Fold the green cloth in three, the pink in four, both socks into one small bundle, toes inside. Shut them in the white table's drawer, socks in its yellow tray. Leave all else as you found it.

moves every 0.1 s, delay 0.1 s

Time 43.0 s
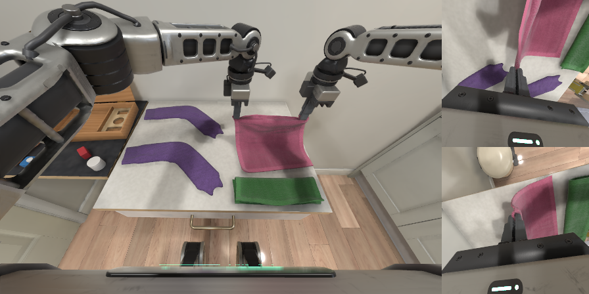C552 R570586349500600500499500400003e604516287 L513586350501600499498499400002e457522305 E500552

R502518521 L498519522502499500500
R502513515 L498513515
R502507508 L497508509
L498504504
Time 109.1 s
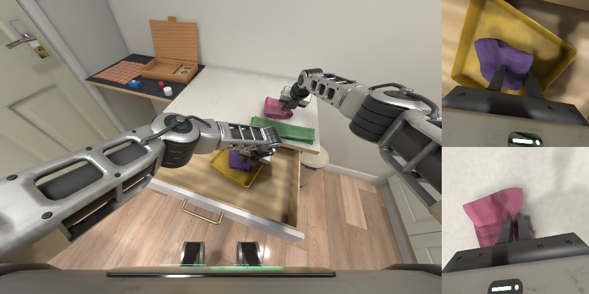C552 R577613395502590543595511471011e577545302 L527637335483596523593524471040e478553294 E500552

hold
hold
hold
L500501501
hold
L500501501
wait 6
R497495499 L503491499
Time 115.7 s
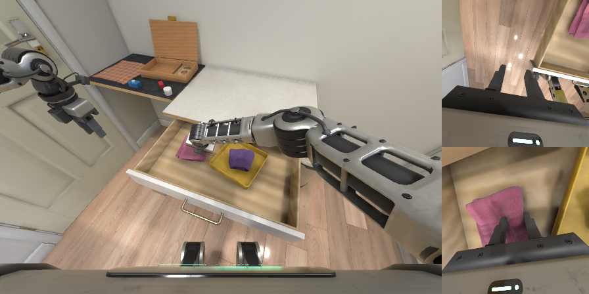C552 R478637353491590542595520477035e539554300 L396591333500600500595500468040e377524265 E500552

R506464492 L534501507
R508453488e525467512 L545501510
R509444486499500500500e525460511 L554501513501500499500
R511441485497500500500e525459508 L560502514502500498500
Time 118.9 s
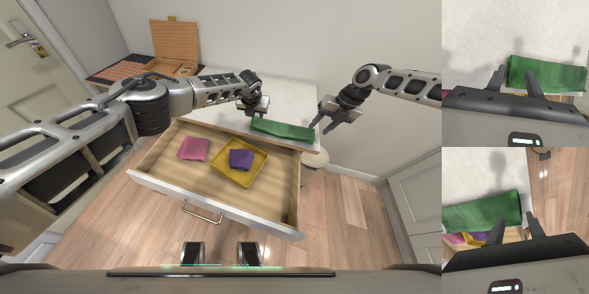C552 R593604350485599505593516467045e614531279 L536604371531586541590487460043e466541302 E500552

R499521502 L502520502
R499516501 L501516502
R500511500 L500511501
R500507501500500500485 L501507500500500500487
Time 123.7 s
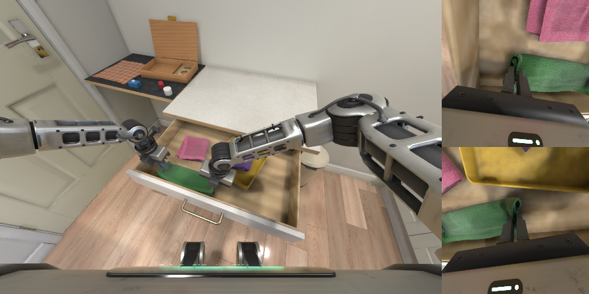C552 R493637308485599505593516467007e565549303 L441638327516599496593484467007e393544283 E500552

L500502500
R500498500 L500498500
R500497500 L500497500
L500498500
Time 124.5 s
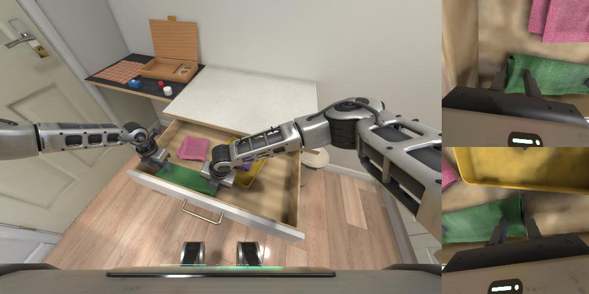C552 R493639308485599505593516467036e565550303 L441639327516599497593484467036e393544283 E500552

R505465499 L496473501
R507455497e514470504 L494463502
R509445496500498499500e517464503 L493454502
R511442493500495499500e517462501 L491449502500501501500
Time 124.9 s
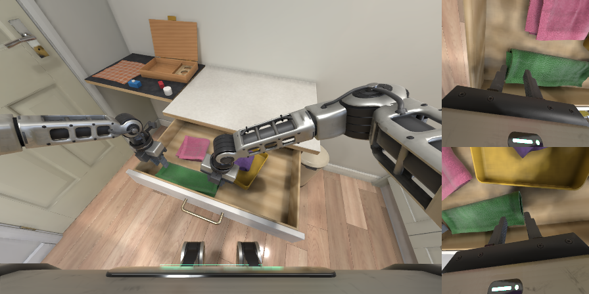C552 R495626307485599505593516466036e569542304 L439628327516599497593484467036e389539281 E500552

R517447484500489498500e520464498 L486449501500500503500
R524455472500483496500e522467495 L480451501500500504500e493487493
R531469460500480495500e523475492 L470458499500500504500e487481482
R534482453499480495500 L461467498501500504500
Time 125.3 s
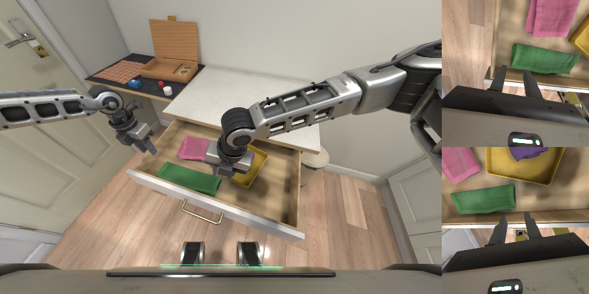C552 R502603301487599504597513481036e578526303 L433607328513599498593487467036e384530275 E500552

R533490453499480495500 L458477497501500504500
R531494456499479495500 L461486497500500504500
R526496463496479493500 L466491498500500504500
R522497470492479491500 L471493498501500504500
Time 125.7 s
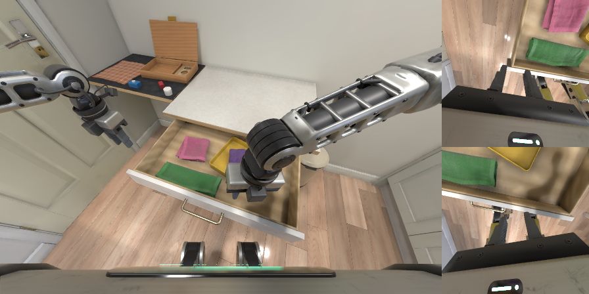C552 R516597281493600501599507511036e586521300 L417596327507600499594493467036e378526266 E500552

R516498478491479491500 L478495498501500505500
R511499484493481492500e490494505 L485496499500500505500
R506499492497488495500 L492498500500500503500
hold
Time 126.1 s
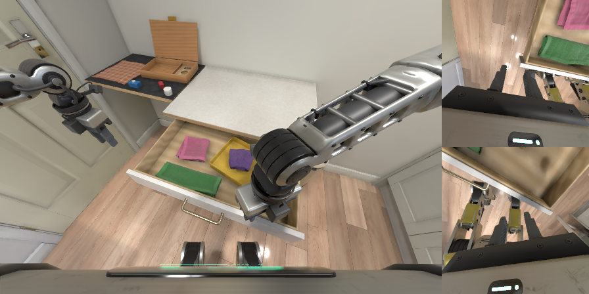C552 R524596271507599491592498540036e584519300 L407594326501600500594499466036e376526262 E500552

R500500499499500500500
hold
hold
R491502501501491501491 L502497492
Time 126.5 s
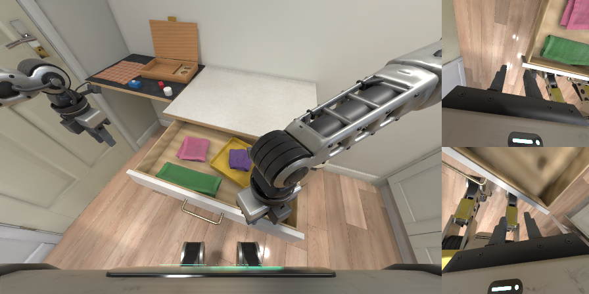C552 R524596270508599490590497543036e583519301 L406594326500600500594500467036e376526262 E500552

R479505501502482503483 L504494483
R464507499502479503500 L504491475
R453509499502479503491 L504490472
R445512499502478504500 L504492476
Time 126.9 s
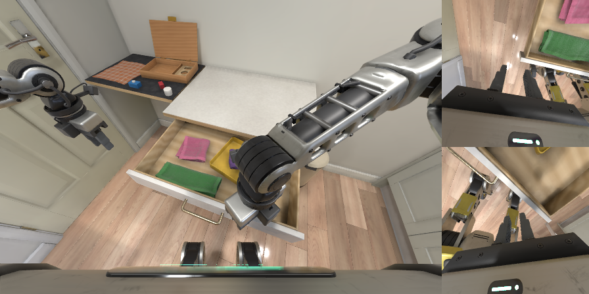C552 R516598271507600493580498560019e573521304 L408591320500600500594500466036e374526257 E500552

R443516500502478504490e441511504 L503494483
R447526500501479504500 L502497492
R454537501501479503500
R468548503502479504500 L500500500
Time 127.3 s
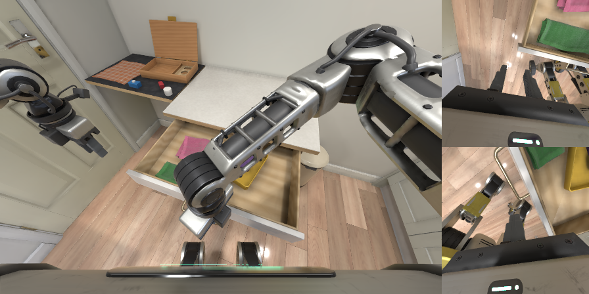C552 R493605270504600497557500583000e549526307 L409589312500600500594500467036e372526251 E500552

R481554503502481504500
R491552503501489502500
R494546503e497537493
R496537503e502534493
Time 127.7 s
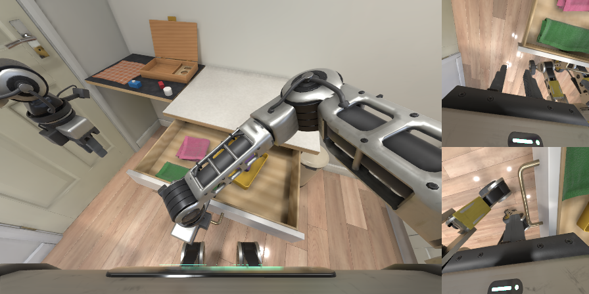C552 R482626271501600499534500594000e538540304 L409588312500600500594500467036e372526251 E500552

R498527504501500501500e505529493
R503514514504500500500e509516497
R509505526507500498500e510504501
R514501537508500497500e511492505
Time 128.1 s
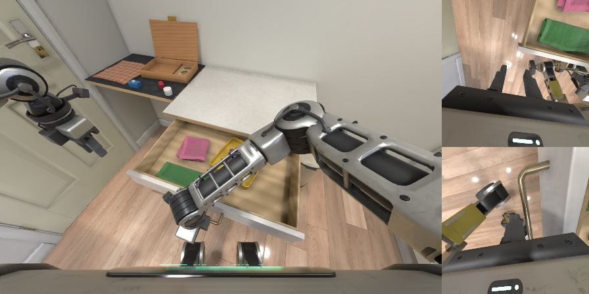C552 R482638274501600502534498594000e540552301 L409588312500600500594500467036e372526251 E500552

R519500552510501496500
R523500563511501496500
R522499562511501496500
R522499561511501496500
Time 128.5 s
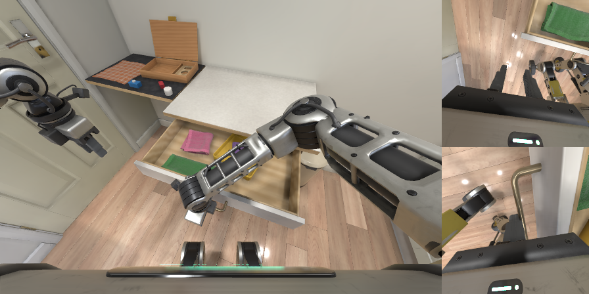C552 R487638288503599510533489594000e545549303 L409588312500600500594500466036e372526251 E500552

R522499561511501496500e511485505
R523498562512501495500
R523498562512501495500
R522498562511501496500
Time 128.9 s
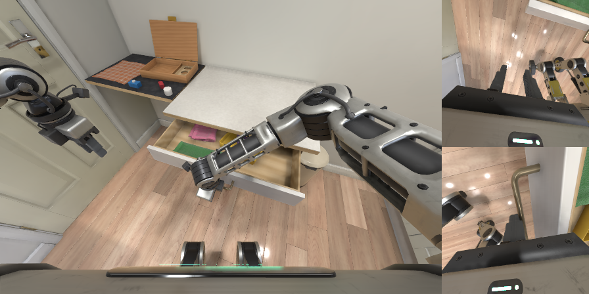C552 R494639308508597522532477592000e549545305 L409588312500600500594500466036e372526251 E500552

R522497561511501496500
R522497561511501496500
R522496561511501496500e511505499
R522496561e510505499
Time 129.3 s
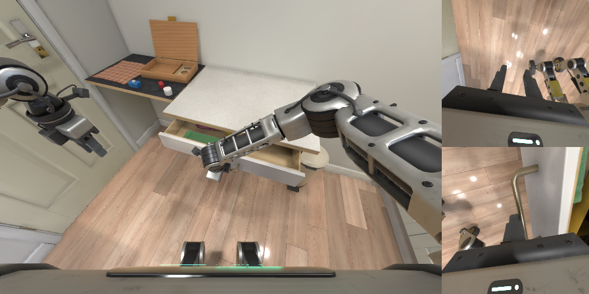C552 R501639328512594533531465589000e552544305 L409588312500600500594500466036e372526251 E500552

R521496559e506501500
R520496554504501499500e503499500
R517496548e499501500
R514496539
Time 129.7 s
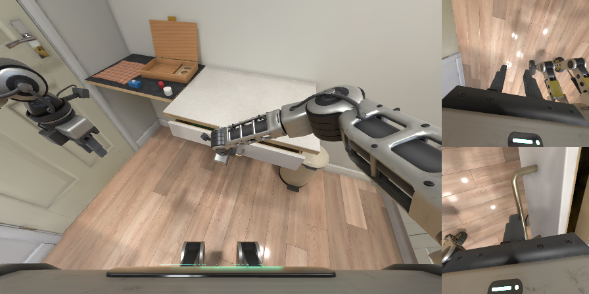C552 R508639347514592537530461587000e555546305 L409588312500600500594500466036e372526251 E500552

R511496531
R507496521
hold
R506496518
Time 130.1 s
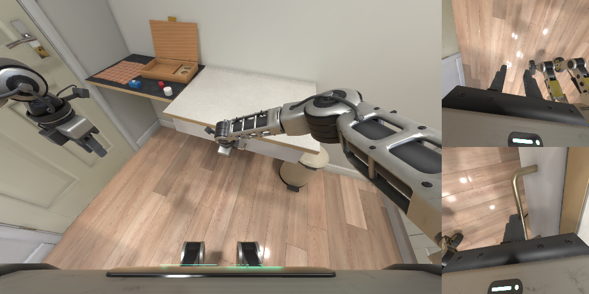C552 R510639354514592536530461587000e554547305 L409588312500600500594500466036e372526251 E500552

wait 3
L501501502
hold
L500501502
L500501502
hold
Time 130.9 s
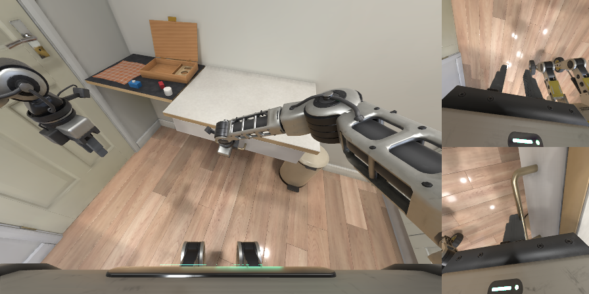C552 R510639354514592536530461587000e554547305 L409588313500600500594500467036e372526251 E500552

hold
hold
R502495507
R498492495
R492482481
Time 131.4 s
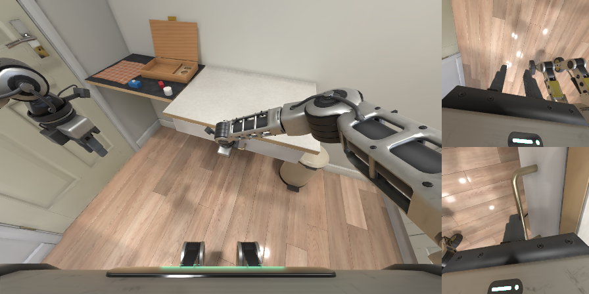C552 R510639353514591538530460586000e554547304 L409588312500600500594500466036e372526251 E500552

R488472469
R490464471e506472505
R492458479500500500517e507468504
R494456483e508470502
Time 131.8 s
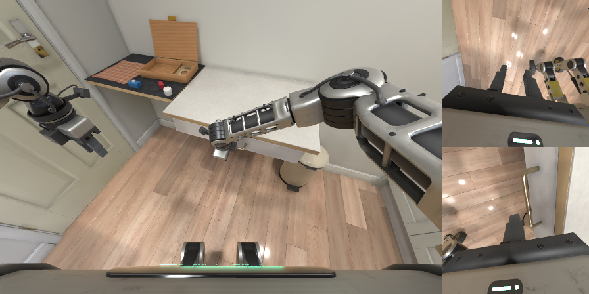C552 R506626343514591540530458585003e557539306 L409588313500600500594500466036e372526251 E500552

R494459484500500500516e506472502
R495465487
R496472489499500500517
R497478492
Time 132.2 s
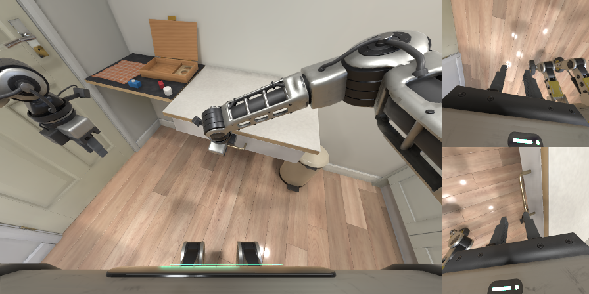C552 R504609336514591540530457585047e560527307 L409588313500600500594500466036e372526251 E500552

R498486494
R499493498
hold
R500500500
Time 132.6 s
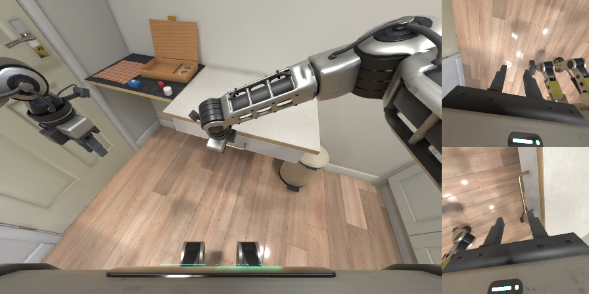C552 R503604334514591540530458586050e561523306 L409588313500600500594500466036e372526251 E500552

hold
hold
hold
hold
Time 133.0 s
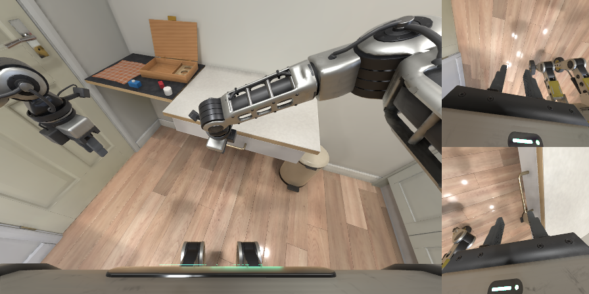C552 R503604334514591539531458586050e561523306 L409588313500600500594500466036e372526251 E500552

hold
hold
hold
hold
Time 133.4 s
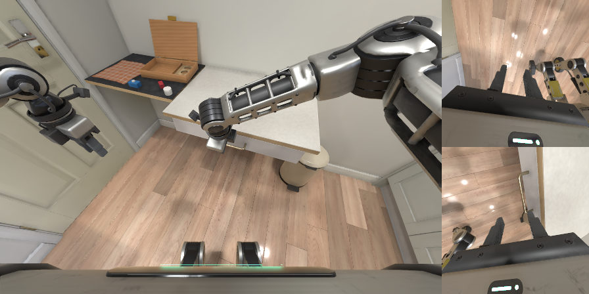C552 R503604334514591539530458586050e561523306 L409588313500600500594500466036e372526251 E500552

done
